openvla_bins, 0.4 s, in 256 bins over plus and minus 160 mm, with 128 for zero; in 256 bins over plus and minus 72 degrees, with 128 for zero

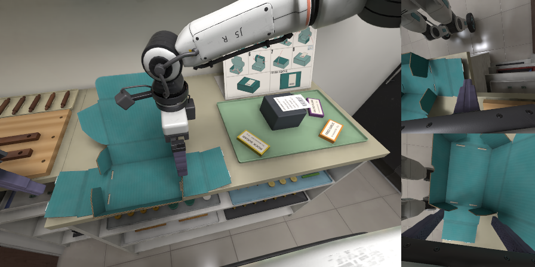R -58 43 480, 0 64 77, -19 -75 63, 128. L -430 147 467, 34 55 76, -92 36 15, 0. Base. Head -12 50. Camera 1344, 0 -64 -77

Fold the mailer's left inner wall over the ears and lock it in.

129 145 130 128 128 128 255 128 128 128 128 128 128 0 128 128 128 128 128
